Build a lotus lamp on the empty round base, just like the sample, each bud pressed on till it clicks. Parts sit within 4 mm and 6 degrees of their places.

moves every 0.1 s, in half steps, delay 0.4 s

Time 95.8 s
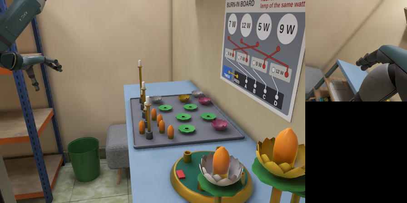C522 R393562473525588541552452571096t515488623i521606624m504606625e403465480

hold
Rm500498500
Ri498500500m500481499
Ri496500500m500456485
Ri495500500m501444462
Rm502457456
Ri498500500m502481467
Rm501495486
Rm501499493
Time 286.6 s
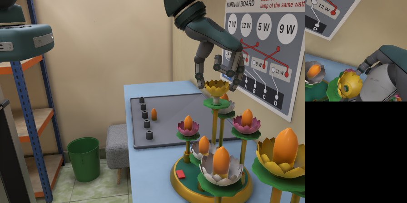C522 R534541362500600500592500462032t515513624i515575625m506545562e452423393

R500512500
R500510500
R500506500
hold
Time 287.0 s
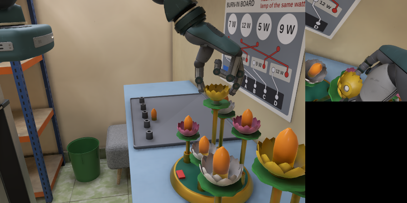C522 R535543362500600500592500462032t515513624i515575625m506545562e453424392

hold
Rt501510499i501491499
R500498500t500504500i500496500
R500496500t500499500i500501500
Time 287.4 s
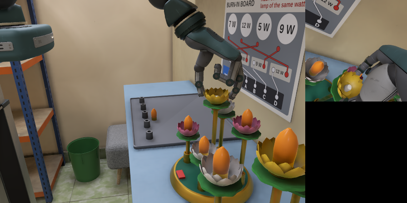C522 R535545363500600500592500462032t515513624i515575625m506545562e454425392

R499494503t500497500i500502500
R497478507t500495500i500504500
R494462516500498500500i500504500
R482472545500492500500t500498500i500505500m500500502
R470492575500488500500t500501500m500499506
R465514592500486500500
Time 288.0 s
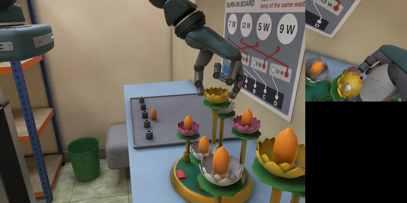C522 R534544363500600500592500462036t515510624i515578625m506545562e453423393

R463528598500484500500i500501500m500500506
R463538598500482500500i500501500m500500506
R463542598500482500500t500501500m500500505
R463546598501482502500m500500504
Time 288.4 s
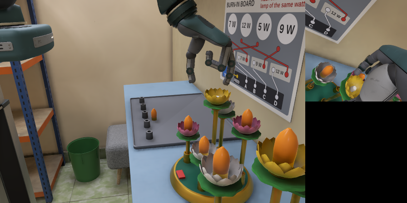C522 R530539375500600500595500468040t515508624i515583625m506544566e449418399

R463548598501480502500
R464550595500480500500
R464552595500480500500
R464554595500478500500
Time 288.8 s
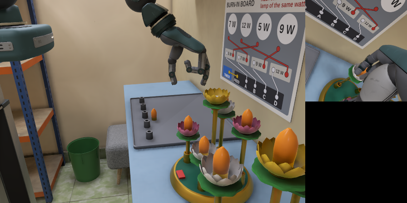C522 R520549398500600500598500483039t515509624i515584625m506544573e451418406

R466554594500478500500
R466556594502478499500
R466558594502478499500
R466560591501478502500
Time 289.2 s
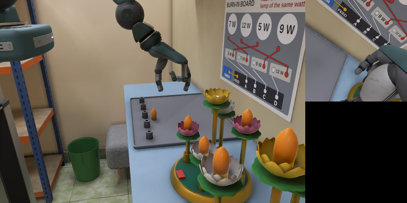C522 R513559415500600500600500497039t515510624i515584625m506544574e458423415

R467558586501478502500
R474552570502482499500
R481542551502486499500
R490526528
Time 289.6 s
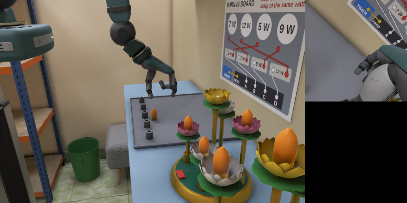C522 R504573437500600500599500516039t515510624i515584625m506544574e465433427

R495514510
hold
hold
hold
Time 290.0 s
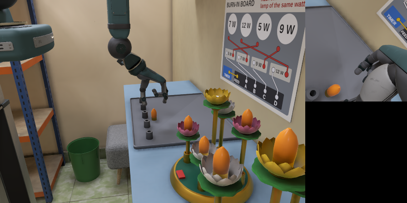C522 R500582447500600500597500526039t515510624i515584625m506544574e469442435

hold
R502512499t500505500i500495500
R502524499
R500530500i500495500
R500532500t500504500i500495500
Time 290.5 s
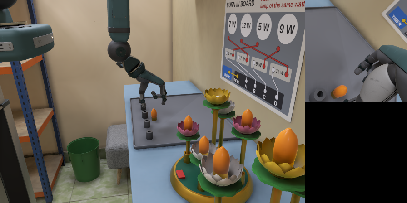C522 R500583448500600500597500526039t515510624i515584625m506544574e469442435

R500526500i500495500
R499518498t500504500i500495500
Rt500504500i500495500
Rt500504500i500495500
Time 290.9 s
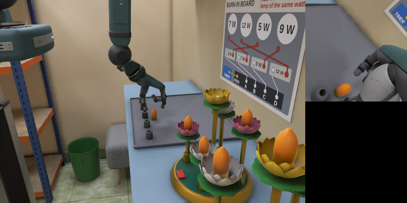C522 R500589448500600500597500526031t515515624i515578625m506544574e472448436

Rt500504500i500495500
R500500500t500504500i500495500
Rt500504500i500495500
Rt500504500i500495500
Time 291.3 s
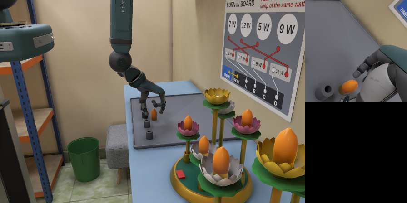C522 R500592448500600500597500526025t515518624i515573625m506544574e473451436

Rt500504500i500495500
Rt500505500i500495500
Rt500505500i500495500
Rt500505500i500495500
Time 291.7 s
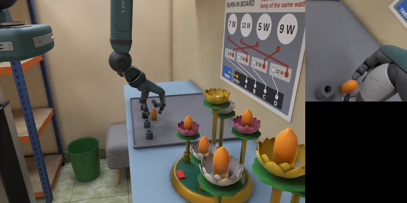C522 R500592448500600500597500526017t515523624i515567625m506544574e473451436

Rt500505500i501495500
Rt500505498i501495498
Rt501511497i502489496m500500497
Rt501516495i502485494
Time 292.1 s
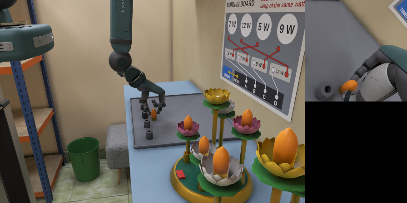C522 R500592448500600500597500526010t515528625i515562626m506544574e473451436

Rm500500497
Ri502485495m500500497
Rm500500497
Rm500500497
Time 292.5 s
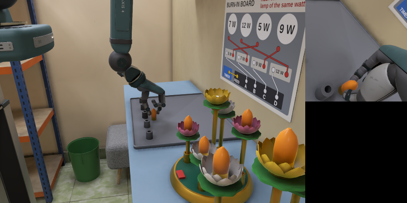C522 R500592448500600500597500526007t515529624i516560625m506544572e473451436

R502496499
R503482493500502500500m500500497
R505464482500504500500
R514448462500510500500
R524438441500516500500m500500497
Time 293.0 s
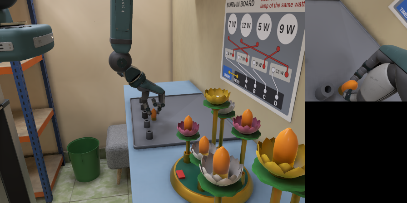C522 R500592448500600500597500526007t515529624i516560625m506544569e473451436

R528434429500520500500
R529434424500520500500
R531434420498520501500
R532434417498520501500
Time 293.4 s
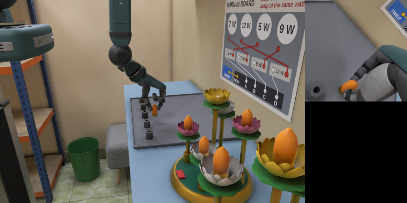C522 R502583442501600500598499520007t515529624i516560625m506544566e469440430

R533436414500520500500
R531436415500520500500
R531438415500520500500
R533440414498518501500
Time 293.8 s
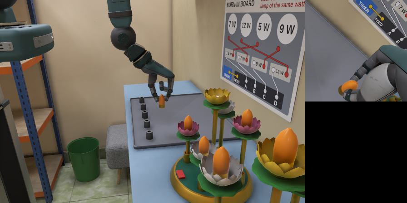C522 R509568426500600500600500505007t515529624i516560625m507544564e462428418

R533440412498518501500
R533442412500518500500
R533444412500518500500
R533444412498516501500
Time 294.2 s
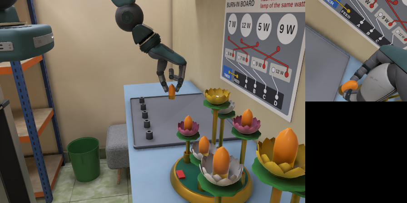C522 R516554408500600500599500490007t515529624i516560625m507544564e453419409

R534448409498516501500
R534454406499516498500
R534464406499516498500
R533476412500514500500
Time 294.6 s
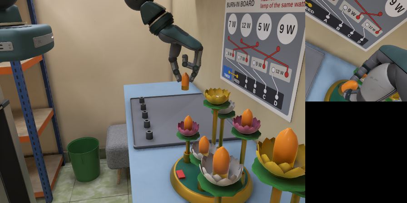C522 R525540387500600500597500475007t515529624i516560625m507544564e447415403

R524502434500510500500
R513524458t502516496m500501499
R505524478499502498500
R500512493
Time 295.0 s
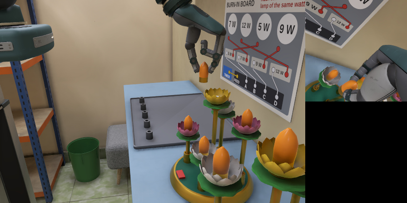C522 R533532368500600500593500464007t515529624i516560625m507544564e446417397

R497506499500500500500
hold
hold
hold
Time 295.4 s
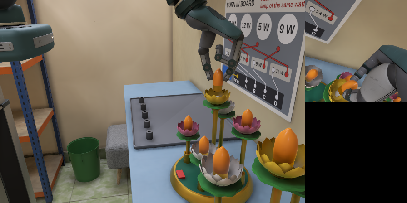C522 R535536362500600500592500461008t515530624i516560625m507545563e450420394

R500502500
R500506500
R500510500
R500510500
R500510500
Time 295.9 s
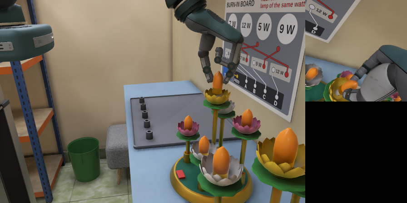C522 R534536362500600500592500461008t516530624i516560625m507545563e450420394

R500510500
R500510500
R500510500
R500510500
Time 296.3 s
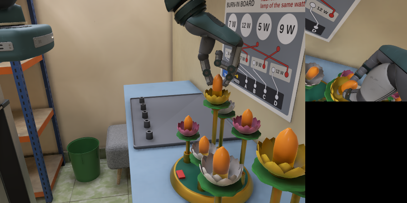C522 R535538362500600500592500461008t516530624i516560625m507545563e451421393

R500510500
R500510500
hold
hold
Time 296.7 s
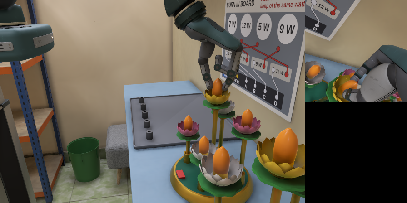C522 R535541362500600500592500461008t516530624i516560625m507545563e452423393

R500502500t501512497i502488496
R500500500t500505499i501495499
R500498500t500499500i500501500
R500494500t500497500i500503500
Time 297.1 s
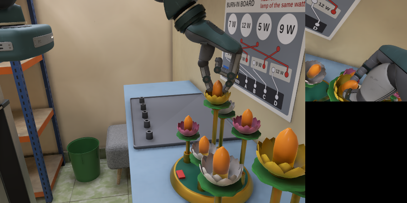C522 R535541362500600500592500461008t516530624i516560625m507545563e453423393

R500478500t500495500i499505500
R499460498t500492499i500510499m500500503
R493458497t500496500i500508500m500499507
R485462491500502500500t500499500i500505500m500497506
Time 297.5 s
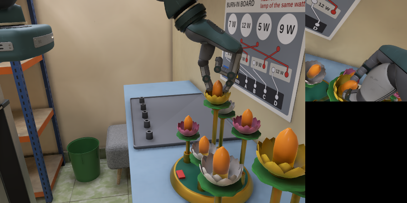C522 R535540362500600500592500461011t515527625i516562626m507545563e452423393

R466462477500508500500i500501500m500499507
R447456466500512500500m500500505
R432452458500514500500
R426452453501514502500
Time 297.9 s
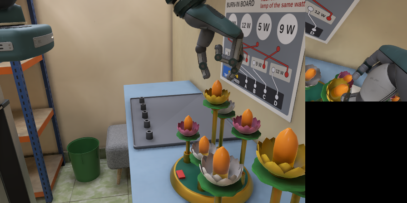C522 R533532362500600500592500461020t515522624i515571625m507544569e447418394

R426456453501516502500m500500501
R432462454500514500500
R446472464499512503500
R462484475501508502500
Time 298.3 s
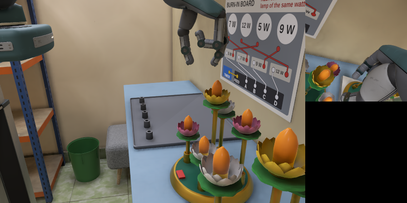C522 R520522353500600500588500452019t516523625i515570625m507544573e435410395

R480494484
hold
hold
R499500498500500500500
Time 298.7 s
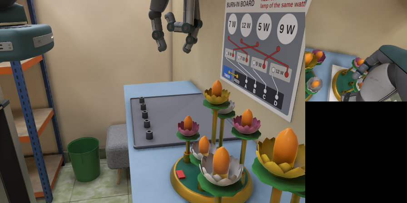C522 R508516345500600500583500444019t516523625i515570625m507544574e426406396

hold
hold
hold
hold
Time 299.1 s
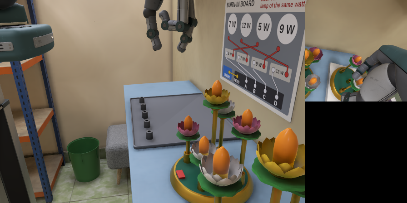C522 R507516345500600500582500443019t516523625i515570625m507544574e426406396

hold
hold
hold
hold
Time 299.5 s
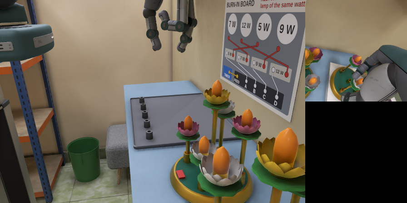C522 R507516345500600500582500443019t516523625i515570625m507544574e426406396

hold
hold
hold
hold
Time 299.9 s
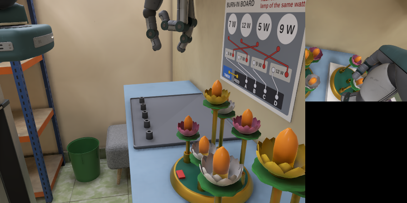C522 R507516345500600500582500443019t516523625i515570625m507544574e426406396

done
